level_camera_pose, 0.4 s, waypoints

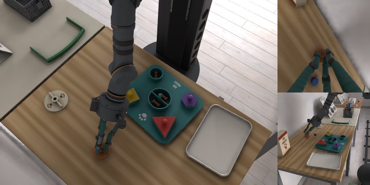R -156 945 287, -31 74 -60, -34 -67 -66, 21. Camera 996, -2 88 47, 100 2 0
R461736322469574440466433434021

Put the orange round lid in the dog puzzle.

R472720339476572435484431429000
